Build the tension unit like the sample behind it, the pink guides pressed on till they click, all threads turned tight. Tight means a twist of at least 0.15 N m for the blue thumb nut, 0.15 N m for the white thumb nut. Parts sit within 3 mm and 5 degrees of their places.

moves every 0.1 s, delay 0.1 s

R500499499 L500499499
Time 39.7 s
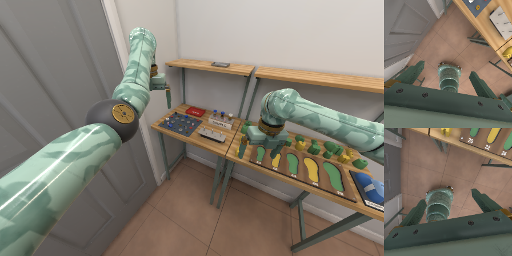C537 R560593328500600500600500499110e613548281 L460562368500600499600500498110e459534301 E500537

R500498499e500495500 L500500499
R500494499e501486499 L500501500e499499499
R500490500e501478498 Le498497499
R500486499e500474498 Le497495498
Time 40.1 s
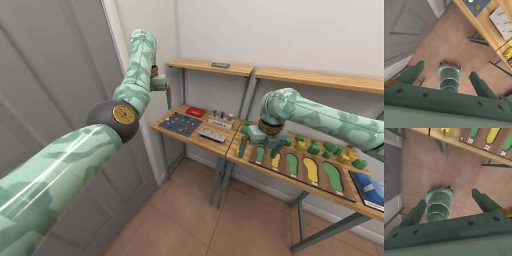C537 R560592328500600500600500499110e614547281 L460563368500600499600500498110e459535301 E500537

R500483499e499473497 Le497494497
R500481499e499472497 Le497493497
R500480500e498472497 Le497492497
R500481500e498474498 Le496492497
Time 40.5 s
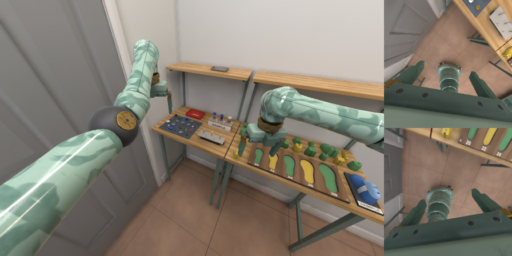C537 R560592330500600500600500499110e614542282 L460570371500600499600500498110e458539303 E500537

R499483500e498477498 L499499500e496492497
R500487499e499481498 Le497493498
R500490499e499484498 L500499499e499495498
R500494500e499488499
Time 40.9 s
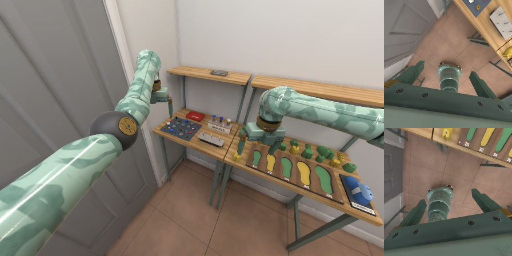C537 R560593332500600500600500499110e613538283 L460578372500600499600500498110e456542303 E500537

hold
hold
hold
hold
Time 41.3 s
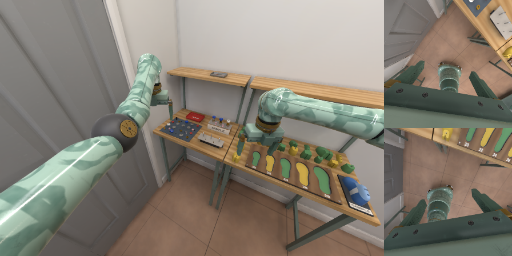C537 R560594333500600500600500499110e613538283 L460579373500600499600500498110e456543303 E500537

hold
L498499500
L488499503502498500500
L470499507504494500500
L449499511506491500500e474515503
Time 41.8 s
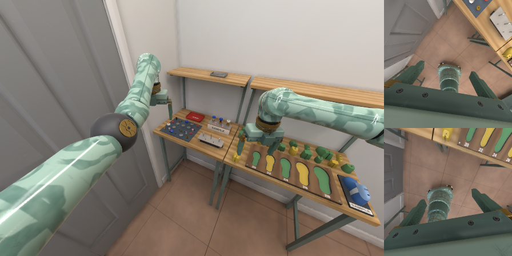C537 R560594333500600500600500499110e612538283 L457579374500600501600500500110e454545304 E500537

L431498512509489501500e462521504
L418497509512489504500e455529501
L413494503513490507500e449530496
L415493496513494510500e444531491
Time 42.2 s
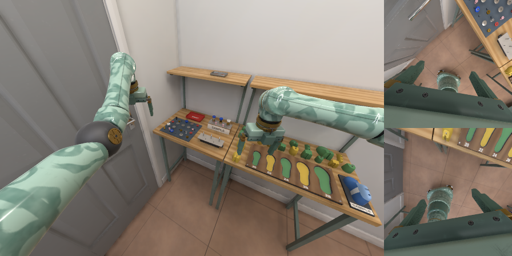C537 R560593332500600500600500499110e613538283 L427577378495599515599502516110e436554304 E500537

L423493490512499513500e442530486
L437497484509503516500e442530479
L453502480504507516500e445524475
L468508477500510515500e450518473
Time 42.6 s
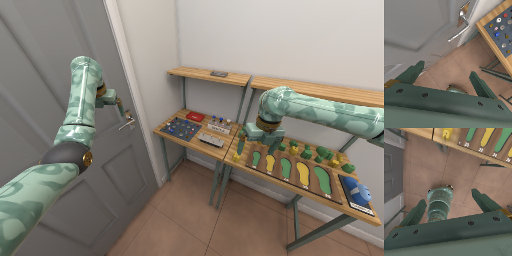C537 R560593333500600500600500499110e613538283 L397575373476592530597519517110e412566296 E500537

L480512476497512513500e457514473
L488515478495511511500e466510476
L494514482495508507500e476506482
L497510488496505504500e486502489
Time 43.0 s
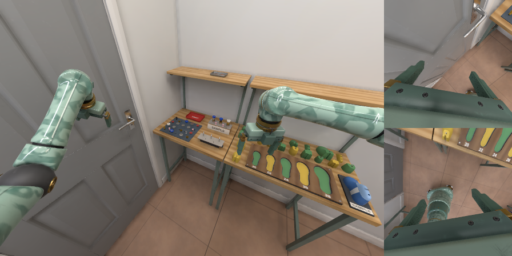C537 R560593333500600500600500499110e613538283 L389581364464588531593537501110e397571286 E500537

hold
hold
hold
hold
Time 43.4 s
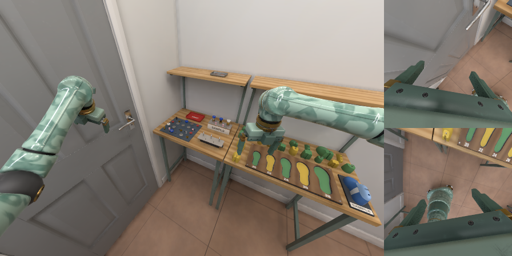C537 R560593333500600500600500499110e613538283 L389583362463588530592539497110e395571285 E500537

hold
L500499499
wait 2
R500500492
R500500483
